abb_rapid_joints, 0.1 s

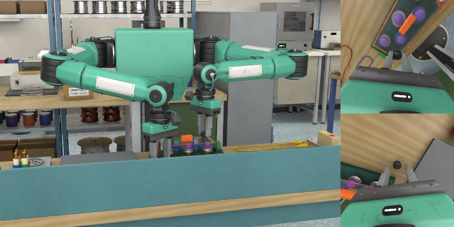R joints 89 20 -99 83 -90 80 -150, 638 -46 41, 0 0 -100, 56 -83 0, 44. L joints 86 40 -91 118 86 -88 18, 491 131 79, 0 0 -100, -87 -50 0, 25. Torso joints 641. Base. Camera 1965 -222 500, -96 15 -23, 15 99 0
T_ROB_R: MoveAbsJ [89.1,19.5,-99.0,83.1,-89.8,80.4,-150.3], vmax, fine, tool0;
T_ROB_R: g_MoveTo 44.1;
T_ROB_L: MoveAbsJ [86.4,39.5,-90.7,117.7,85.7,-88.4,17.9], vmax, fine, tool0;
T_ROB_L: g_MoveTo 24.8;
Set_torso [640.6];
Set_base [0.0,0.0,0.0];

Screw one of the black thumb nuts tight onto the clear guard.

T_ROB_R: MoveAbsJ [89.0,19.5,-99.0,83.0,-89.8,80.4,-150.3], vmax, fine, tool0;
T_ROB_L: MoveAbsJ [87.1,39.3,-92.2,117.6,85.7,-87.6,-9.8], vmax, fine, tool0;
T_ROB_L: g_MoveTo 0.9;
Set_torso [641.6];
